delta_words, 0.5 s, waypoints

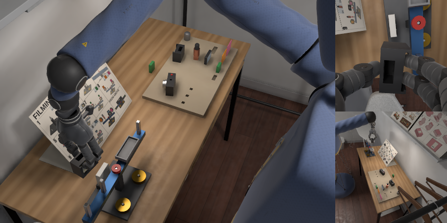R -258 912 655, 1 100 0, 84 0 -54, 28, tips 0 -25 176, 15 26 177, -15 25 177. Base. Camera 1156, 0 73 68, 100 0 0

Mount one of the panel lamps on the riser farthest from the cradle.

R up 15 near 125 ccw 10 close 15t500518494i500486496m500485495 B500500500
